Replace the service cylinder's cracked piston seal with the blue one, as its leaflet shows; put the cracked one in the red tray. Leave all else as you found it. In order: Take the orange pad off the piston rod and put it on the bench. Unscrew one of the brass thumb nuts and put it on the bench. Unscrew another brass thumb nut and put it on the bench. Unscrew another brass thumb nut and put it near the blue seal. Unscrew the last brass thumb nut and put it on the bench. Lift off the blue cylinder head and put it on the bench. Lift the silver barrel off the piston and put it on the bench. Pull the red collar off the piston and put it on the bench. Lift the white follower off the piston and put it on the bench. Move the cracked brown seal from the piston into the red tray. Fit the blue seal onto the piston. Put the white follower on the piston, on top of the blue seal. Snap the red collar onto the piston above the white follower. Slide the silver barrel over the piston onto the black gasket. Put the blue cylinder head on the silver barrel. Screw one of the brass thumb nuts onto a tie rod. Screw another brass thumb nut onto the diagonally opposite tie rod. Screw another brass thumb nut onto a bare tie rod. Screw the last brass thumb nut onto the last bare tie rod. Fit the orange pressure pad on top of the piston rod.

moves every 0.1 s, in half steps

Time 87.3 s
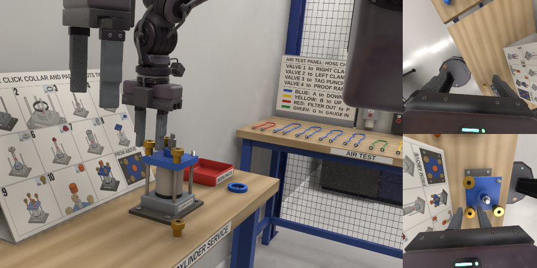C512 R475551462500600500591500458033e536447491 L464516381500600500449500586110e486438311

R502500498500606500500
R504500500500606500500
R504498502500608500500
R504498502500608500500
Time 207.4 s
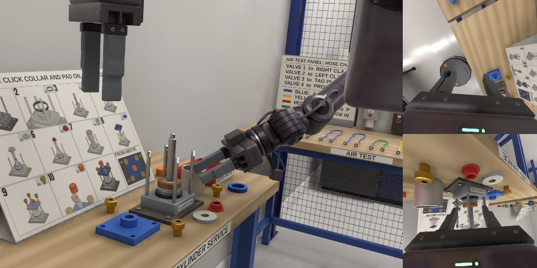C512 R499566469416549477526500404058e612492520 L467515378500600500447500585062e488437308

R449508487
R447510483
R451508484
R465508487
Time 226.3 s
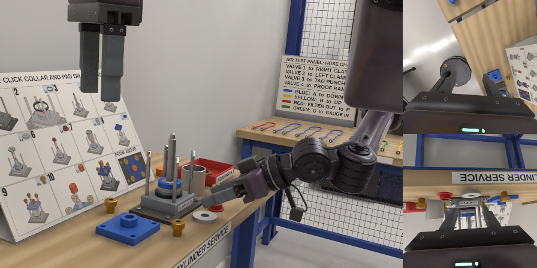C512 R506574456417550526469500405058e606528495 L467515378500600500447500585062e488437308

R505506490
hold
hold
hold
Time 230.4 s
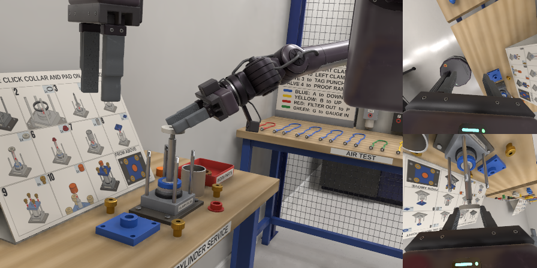C512 R485540465417550475529500404048e607492521 L467515378500600500447500585062e488437308

hold
hold
hold
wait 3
R502500498
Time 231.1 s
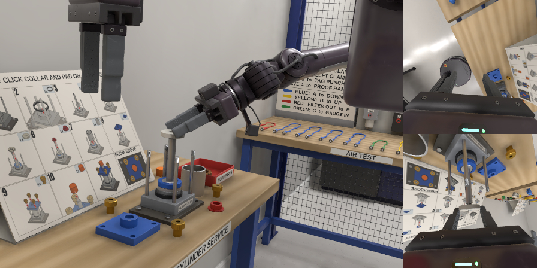C512 R485542465417550475529500404048e607492521 L467515378500600500447500585062e488437308

R500504498
R500506498
R502506498
R502506500
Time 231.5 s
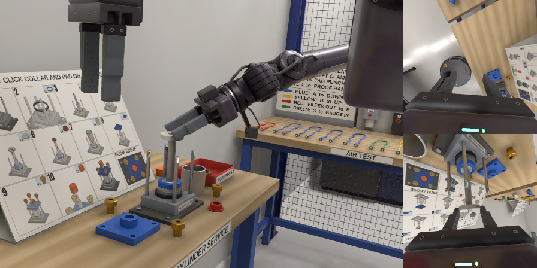C512 R484544465417550475529500404048e607493520 L467515378500600500447500585062e488437308

R502506500
hold
hold
hold
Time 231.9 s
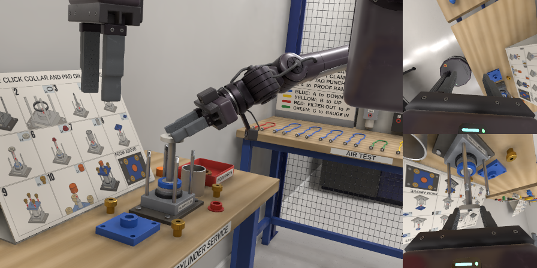C512 R484545465417550475529500404048e607493520 L467515378500600500447500585062e488437308

R502526500
R502554500
R502564500500500502500
R502564498
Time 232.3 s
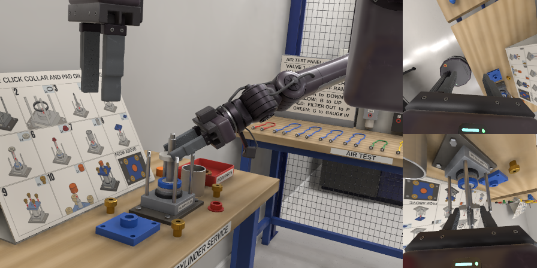C512 R484556465417550474530500404048e606497519 L467515378500600500447500585062e488437308

R502558498
R504548498
R502530500
R502518500
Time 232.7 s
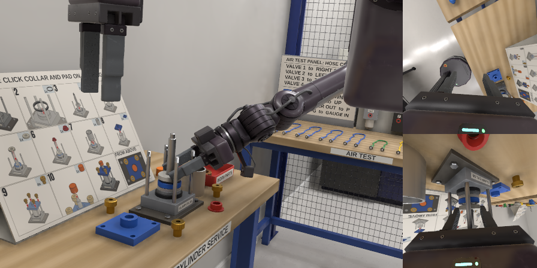C512 R484565465417550474529500404048e604502517 L467515378500600500447500585062e488437308

hold
hold
hold
R502498498500500500510
hold
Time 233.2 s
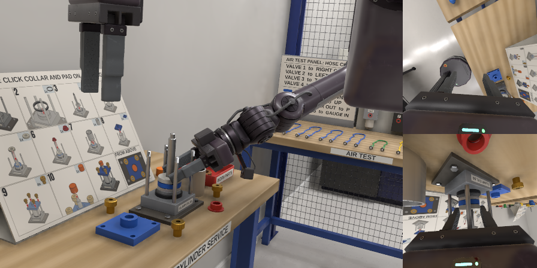C512 R485566465417550475529500404048e604503517 L467515378500600500447500585062e488437308

hold
hold
R514496503
R537490511
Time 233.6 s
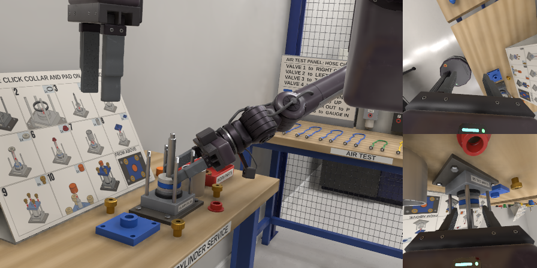C512 R486566465417550474530500404058e605502517 L467515378500600500447500585062e488437308

R561486519
R576484523
R587486520500504500500
R595496517500514500500
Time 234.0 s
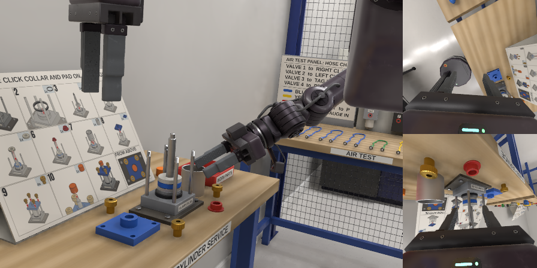C512 R504563470417550477527500404058e617491518 L467515378500600500447500585062e488437308

R582518507500520500500
R552546499500520500500
R525556494500514502500
R508546497500510502500
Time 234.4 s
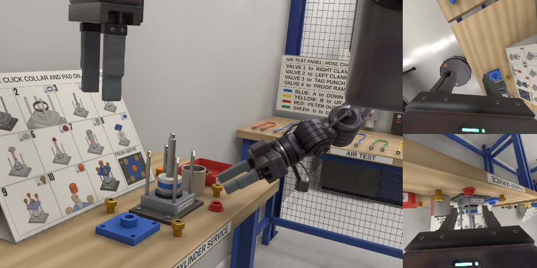C512 R514571470414550487515500401058e622492517 L467515378500600500447500585062e488436308

R502526498
R502508498
hold
hold
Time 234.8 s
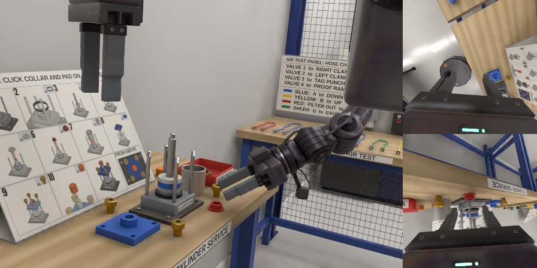C512 R514574470414550489513500401058e621495516 L467515378500600500447500585062e488437308

hold
R488516497500502500486
R476532494
R480532494e476530496
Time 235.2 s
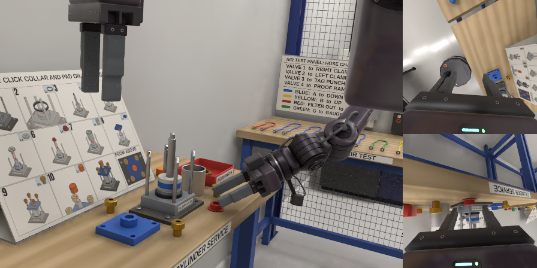C512 R511579469414550489512500401058e619499515 L467515378500600500447500585062e488437308

R492524497
R500512498
hold
hold
